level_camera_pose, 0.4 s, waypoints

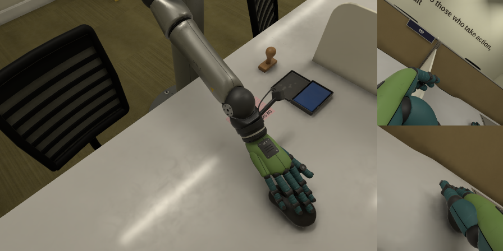R 189 651 285, 17 97 -19, 51 -26 -82, 29, tips 55 104 74, 27 140 101, 4 155 100, -17 145 97, -39 120 88. L 342 376 707, -32 25 -91, -94 5 35, 96, tips 15 12 123, 21 -106 124, 4 -106 125, -13 -107 122, -28 -104 102. Camera 646, -4 82 57, 100 5 0
R547663321517597481551474418029t500500500i500500500m500500500r500500500l500500500 L585594427468525409406505535096t500500500i500500500m500500500r500500500l500500500

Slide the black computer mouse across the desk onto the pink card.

R541663330518597481551474418028i500504495m500498502r500499502l499502497
